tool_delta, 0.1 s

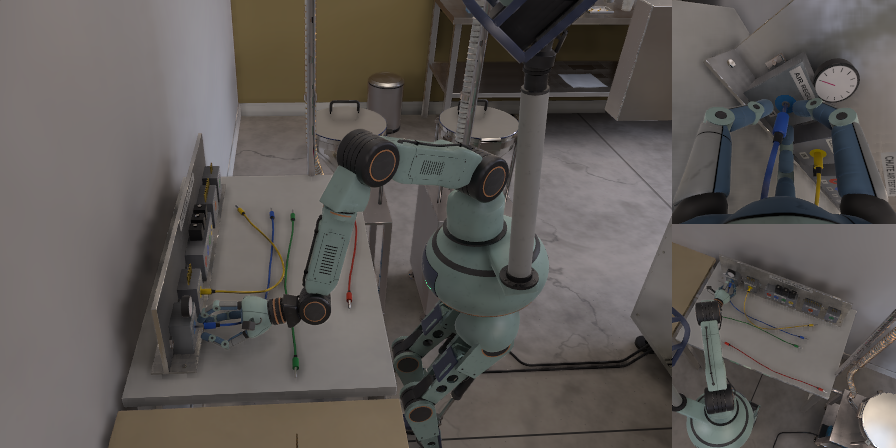R -272 953 976, -97 21 -7, -17 -49 86, 28, tips 0 -23 146, 18 10 146, -18 15 146. Base. Camera 1856, 1 57 82, 100 -2 0

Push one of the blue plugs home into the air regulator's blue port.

R500500500500500500504t500499500i504503500m498497501 B500500500
